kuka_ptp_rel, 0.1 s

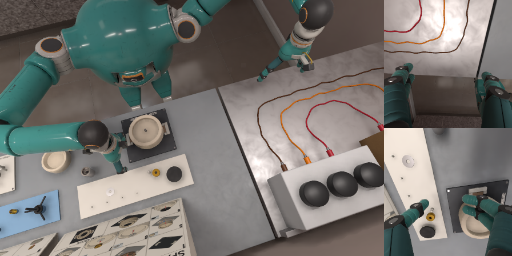R joints 121 62 -69 109 103 -95 -99, 471 -112 88, -1 0 -100, -99 10 1, 62, tips 0 -46 145, 12 33 134, -12 34 136. L joints 57 134 -23 98 -51 92 -84, 388 483 208, 0 0 -100, 0 -100 0, 126, tips 0 75 145, 12 -74 147, -12 -74 147. Torso joints 344. Base. Camera 727 82 840, -35 8 -93, 29 96 -3

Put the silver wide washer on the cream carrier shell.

R: PTP_REL {A1 -0.95, A2 1.02, A3 0.08, A4 -1.70, A5 -0.55, A6 0.01, A7 -3.37}
R: GRIP(51.8)
R: SET_thumb({thumb_x 0.0, thumb_y 2.8, thumb_z -4.3})
